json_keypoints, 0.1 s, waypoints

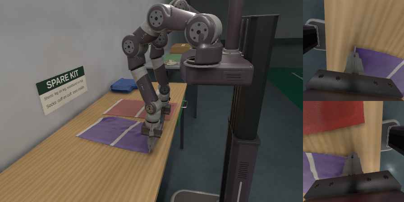R 282 -124 827, 9 3 -100, -100 1 -9, 4. L 286 125 832, 11 -3 -99, 99 0 11, 3. Base. Camera 67 896 1401, 24 -89 -38, -97 -24 -5
{"right": {"points": [270.9, -127.5, 946.5, 294.0, -123.9, 828.2, 270.2, -123.7, 825.9]}, "left": {"points": [272.9, 128.7, 950.9, 297.4, 125.3, 832.9, 274.7, 125.3, 830.4]}, "base": [0.0, 0.0, 0.000]}

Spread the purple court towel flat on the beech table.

{"right": {"points": [266.1, -126.1, 946.6, 300.2, -123.5, 829.0, 251.4, -123.1, 825.1]}, "left": {"points": [272.3, 128.8, 950.8, 297.1, 125.4, 832.9, 275.0, 125.3, 830.4]}, "base": [-0.3, 0.0, 0.000]}
